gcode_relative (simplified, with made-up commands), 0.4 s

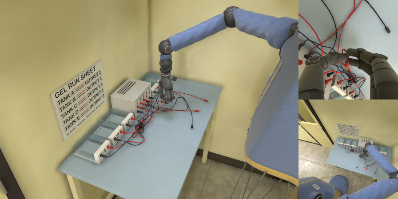R 728 -344 118, -6 8 -99, -87 48 9, 0, tips 0 -13 158, 15 4 158, -15 12 159. Base. Camera 136 843 1016, 43 -71 -55, -86 -51 -2

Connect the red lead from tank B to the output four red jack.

G91 G1 X31.9 Y-19.7 Z1.9 A0.9 B0.4 C-33.0 S0.0
